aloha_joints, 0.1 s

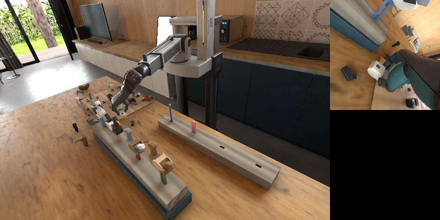R joints -15 88 112 -35 -69 44, 707 75 986, -10 -21 -97, 90 -43 0, 26, tips 15 28 122, 24 69 122, 7 68 123, -8 28 65, -16 31 56. Torso joints 709. Base. Camera 1155 899 1541, -59 -60 -54, -66 74 -11
[-0.260, 1.529, 0.112, -0.613, -1.196, 0.760, 0.28, 0.015, 0.028, 0.122, 0.024, 0.069, 0.122, 0.007, 0.068, 0.123, -0.008, 0.028, 0.065, -0.016, 0.031, 0.056, 0.709, 0.000, 0.000, 0.000]

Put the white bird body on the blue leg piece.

[-0.270, 1.535, 0.109, -0.611, -1.199, 0.759, 0.12, 0.015, 0.039, 0.119, 0.023, 0.064, 0.122, 0.006, 0.062, 0.121, -0.008, 0.028, 0.063, -0.016, 0.031, 0.057, 0.709, 0.000, 0.000, 0.000]
